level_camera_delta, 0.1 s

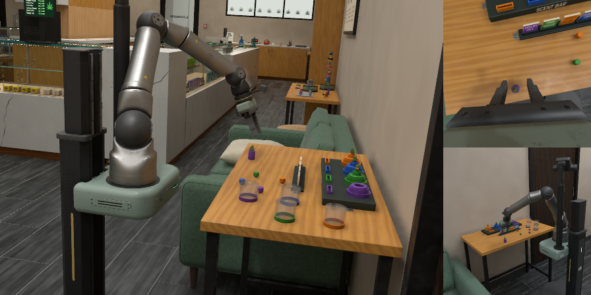R 153 376 1736, 41 90 -13, -31 0 -95, 42. Base. Camera 488, 1 25 97, 100 -6 0

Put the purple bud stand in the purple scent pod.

R489514511500500501500 B500500500
